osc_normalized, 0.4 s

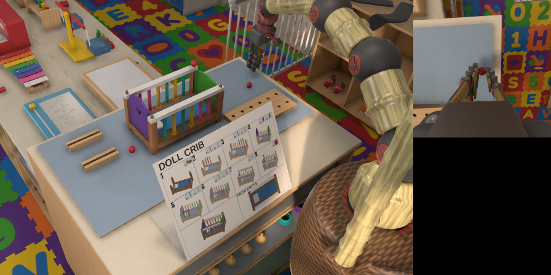R 836 -253 67, 11 1 -99, 9 -100 0, 19. Base. Camera -225 736 1037, 58 -42 -70, -55 -84 5

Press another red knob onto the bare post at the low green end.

[-0.241, 0.415, 0.301, 0.000, 0.000, 0.000, 1.00, 0.000, 0.000, 0.000]
